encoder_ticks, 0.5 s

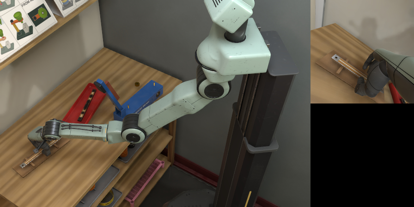R joints 11 39 51 -25 -61 43, 798 -194 33, 1 -1 -100, 69 -73 2, 18, tips 22 30 129, 23 82 130, 8 52 89, -13 49 80. Torso joints 690. Base. Camera 405 981 1531, -8 -68 -73, -99 12 0
2168,2496,2630,1768,1357,2532,18,22,30,129,23,82,130,8,52,89,-13,49,80,690,0,0,2048

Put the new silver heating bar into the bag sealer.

2167,2502,2581,1754,1395,2560,17,22,31,129,23,80,130,8,52,90,-13,48,80,690,0,0,2048
